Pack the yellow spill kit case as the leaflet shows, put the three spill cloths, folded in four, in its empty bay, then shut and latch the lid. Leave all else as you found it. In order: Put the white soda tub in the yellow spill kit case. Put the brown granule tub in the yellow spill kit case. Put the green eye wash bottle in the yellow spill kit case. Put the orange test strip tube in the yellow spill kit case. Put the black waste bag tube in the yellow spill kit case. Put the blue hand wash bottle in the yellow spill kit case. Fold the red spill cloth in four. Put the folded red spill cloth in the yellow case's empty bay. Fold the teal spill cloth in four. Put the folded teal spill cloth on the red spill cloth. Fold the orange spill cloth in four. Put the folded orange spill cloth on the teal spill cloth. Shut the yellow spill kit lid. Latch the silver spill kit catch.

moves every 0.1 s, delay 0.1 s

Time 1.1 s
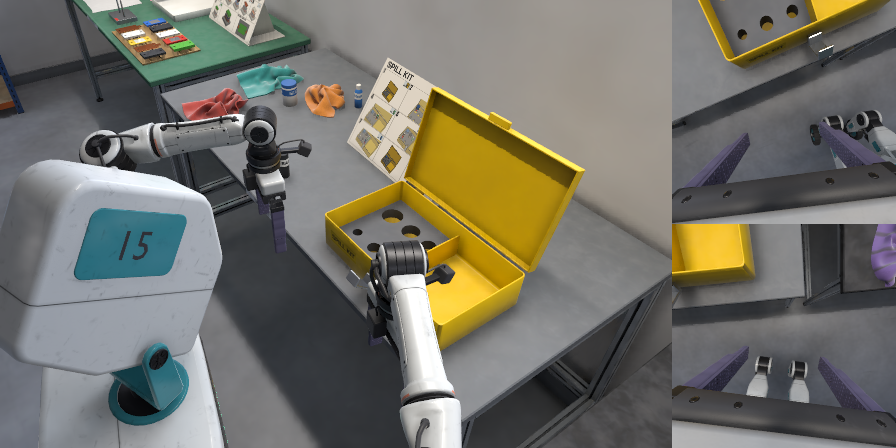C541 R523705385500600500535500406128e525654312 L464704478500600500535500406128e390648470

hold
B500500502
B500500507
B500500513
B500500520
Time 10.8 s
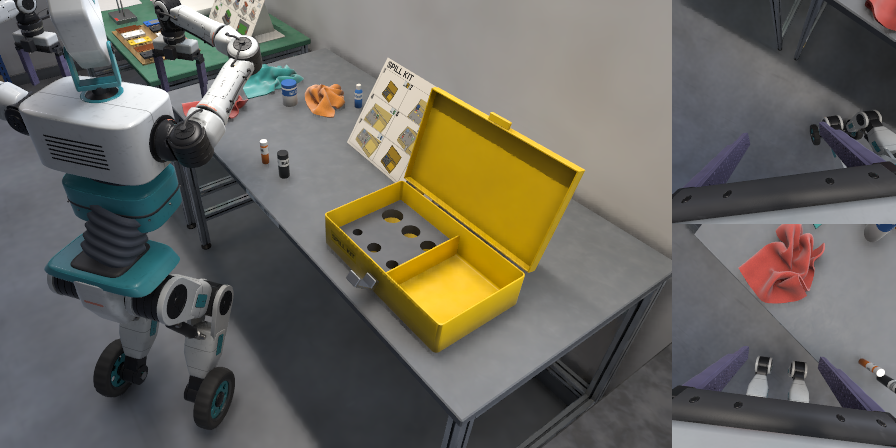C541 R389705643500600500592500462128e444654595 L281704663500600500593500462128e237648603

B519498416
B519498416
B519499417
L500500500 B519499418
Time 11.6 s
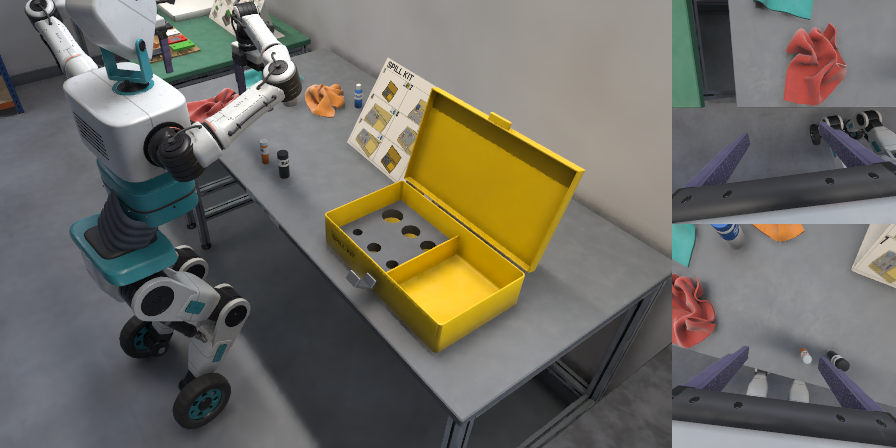C541 R441705628500600500565500424128e467654562 L353704695499600500565500424128e283648658

B516499431
B515499435
B514499439
B513500444
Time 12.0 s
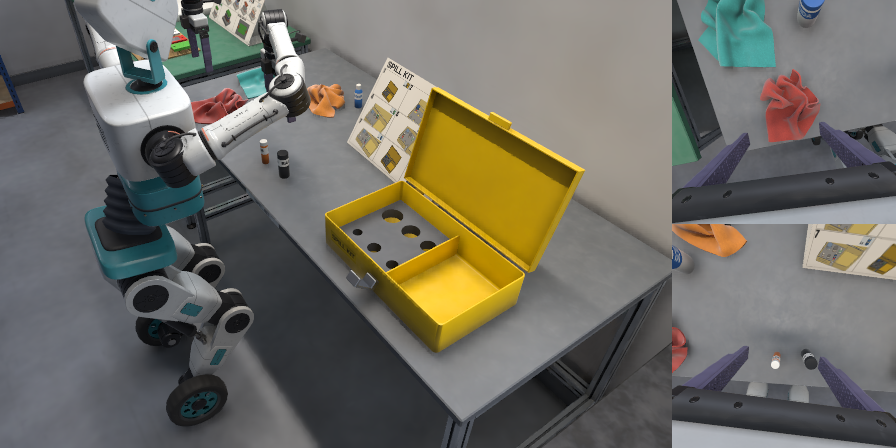C541 R461705614500600500548500412128e473654543 L389704697499600500548500412128e313648676

L499500500 B512500449
B510500454
B509499460
B508499466
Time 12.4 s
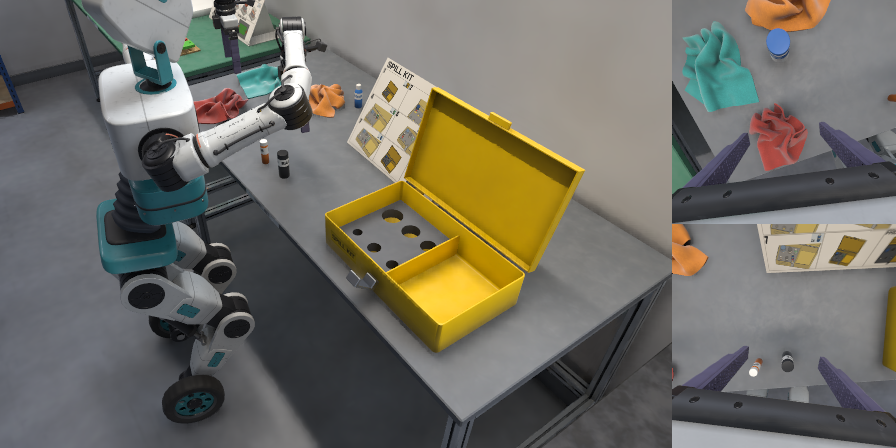C541 R473705601500600500534500406128e474654529 L414704694500600500534500406128e338648686

R499500501 B507500471
B505500477
L499500501 B504500483
B503500490
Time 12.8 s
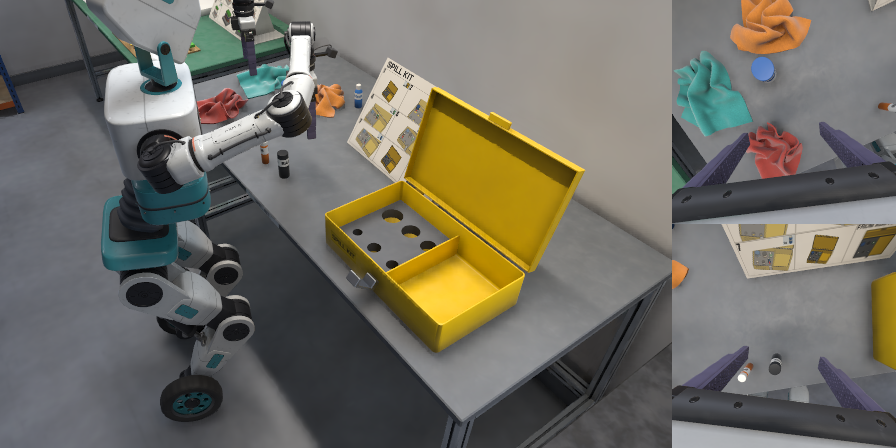C541 R479705593500600500526500404128e474654521 L428704691500600500527500404128e353648689

hold
R500500501
L499500500
hold
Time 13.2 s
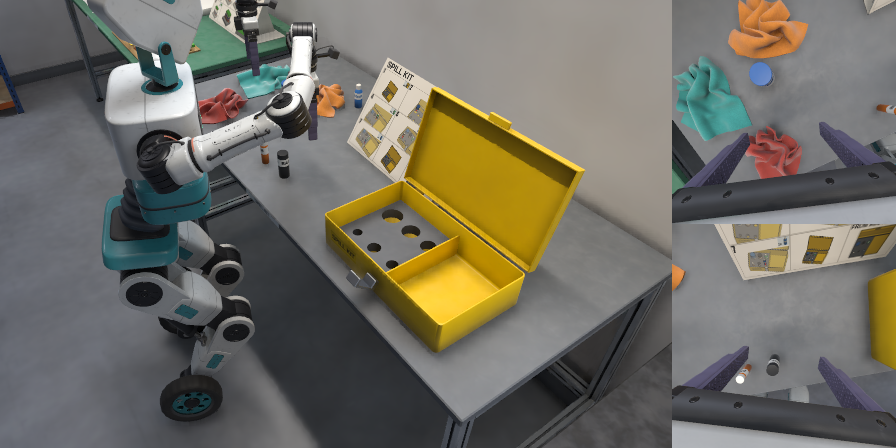C541 R480705593500600500525500403128e474654519 L430704691500600500526500403128e355648690

hold
hold
L507506505500499498494
L515512510501498497483
L522518514502497496500
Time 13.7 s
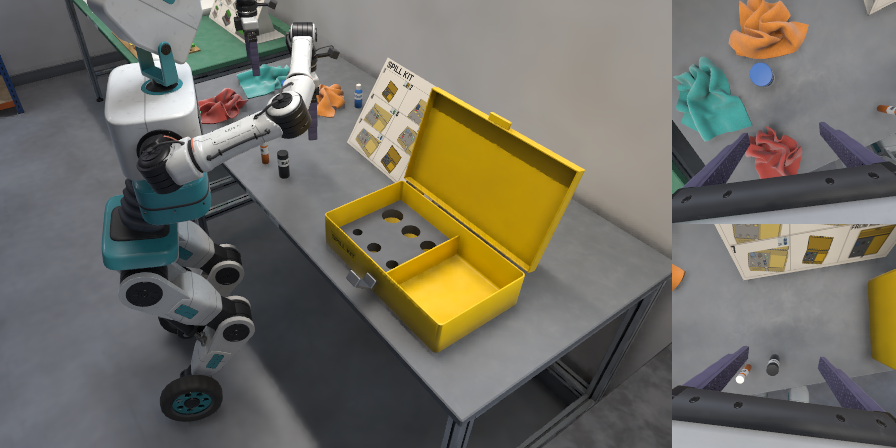C541 R480705593500600500525500403128e474654519 L431705691501600500526500403128e356649690

L528521518502496494472
L530523519502495493500
L531523520502495492489
L531523520503496492500
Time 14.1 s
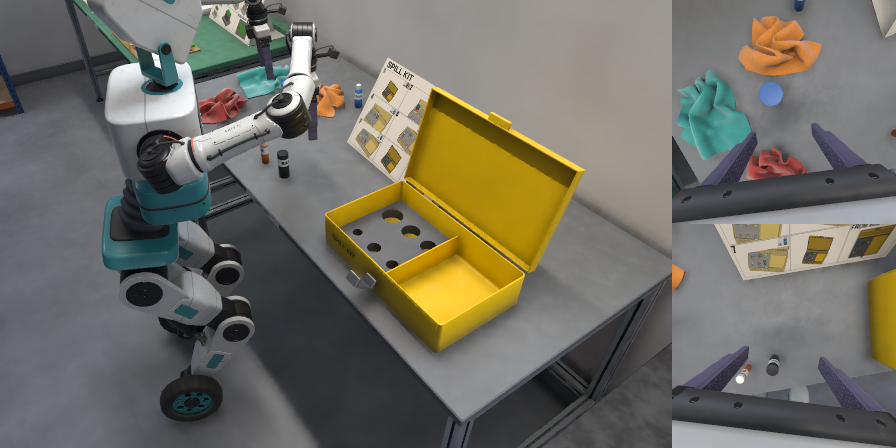C541 R480705593500600500525500403128e474654519 L442714699508600503532500405100e361649691

L530522519503496493496
L523517515502497494500
L516511510501498495500
L508505505
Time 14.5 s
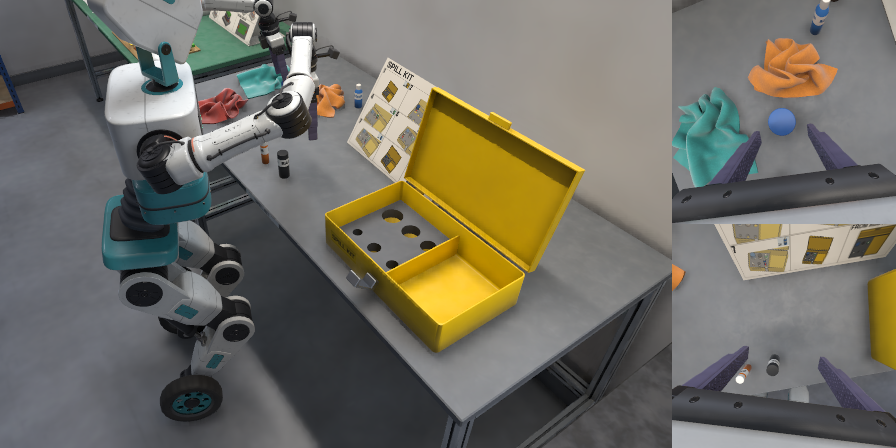C541 R480705593500600500525500403128e474654519 L454723706517598507537500407085e368650692

hold
hold
hold
L501506500500500500497
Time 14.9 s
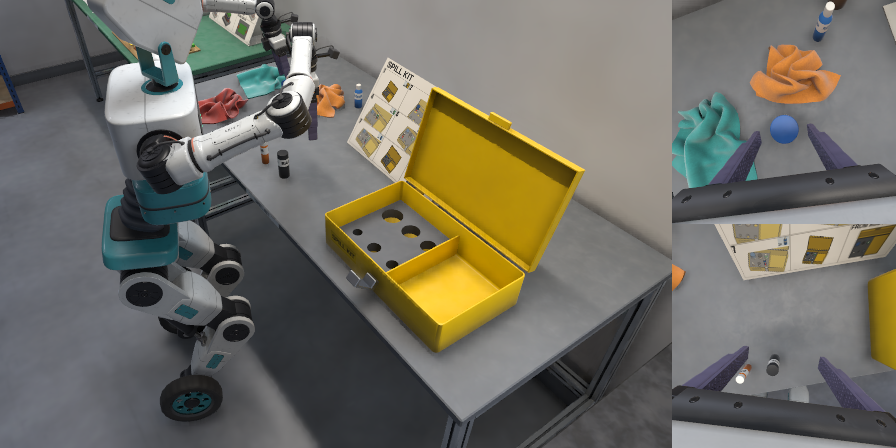C541 R480705593500600500525500403128e474654519 L456724708519598508538500407085e369651693

L503514501500500500492
L505521502
L505523502500500500496
L504519501
